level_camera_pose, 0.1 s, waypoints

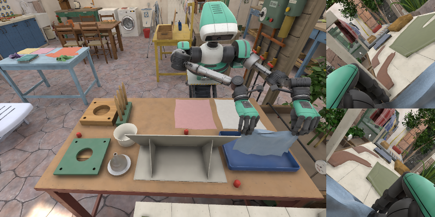R 352 511 450, 1 92 -38, 7 -38 -92, 0, tips 15 35 126, 21 49 125, 4 50 127, -12 47 122, -27 49 110. L 543 512 441, -7 93 -36, 22 37 90, 0, tips 14 -37 125, 20 -50 126, 4 -49 126, -13 -47 122, -27 -49 110. Base. Camera 696, -2 63 77, 100 3 0
R588628362501592462507462408000t500500500i500500500m500500500r500500500l500500500 L636628360493593464522537590000t500500500i500500500m500500500r500500500l500500500 B500500500

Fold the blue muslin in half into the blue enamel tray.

R588628362502593463507463408000t502521492i498490496m501493496r500501500l500501500 L636628360493593464522536590001t502480492i499511495m500506497
